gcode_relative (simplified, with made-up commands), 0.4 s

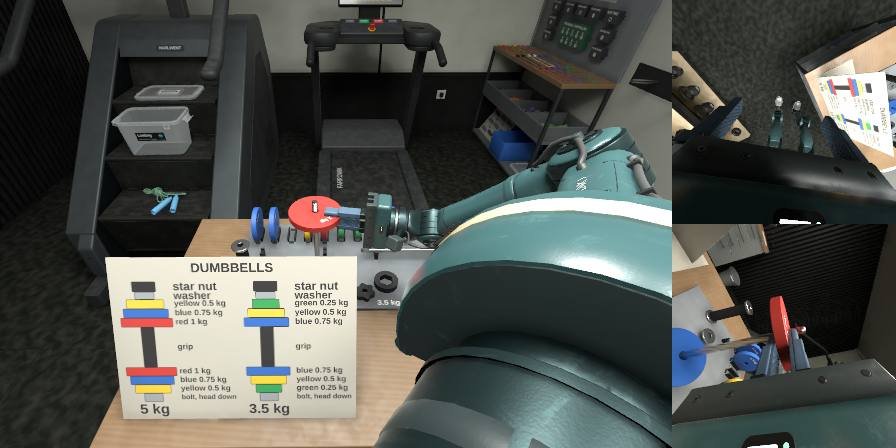R 454 -468 235, 85 53 1, -1 -1 100, 14. L 548 179 496, 0 0 -100, 0 -100 0, 110. Base. Head -49 39. Camera 86 -65 656, 51 -59 -63, -75 -66 0

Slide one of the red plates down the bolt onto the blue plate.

T1 G91 G1 X1.5 Y-0.1 Z-76.7 A0.0 B0.0 C0.0 S0.0
